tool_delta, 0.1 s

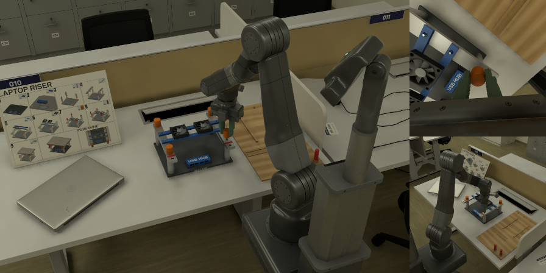R 60 1072 1429, 0 100 0, 87 0 -49, 25. Base. Camera 1213, -1 61 79, 100 2 0

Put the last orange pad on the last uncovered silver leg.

R499500505500500500490 B500500500
